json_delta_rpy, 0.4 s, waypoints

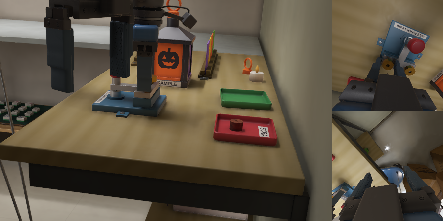R 570 -79 158, 0 0 -100, 0 -100 0, 94. L 427 226 66, 0 0 -100, -56 83 0, 39. Camera 933 -463 280, -52 80 -31, 83 56 5

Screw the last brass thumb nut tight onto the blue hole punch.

{"right": {"position": {"x": 0.1, "y": -0.1, "z": -0.1}}, "left": {"position": {"x": -1.0, "y": -0.2, "z": -0.2}, "rotation": {"roll": -0.1, "pitch": 0.3, "yaw": 17.4}, "grip": 0.47}}
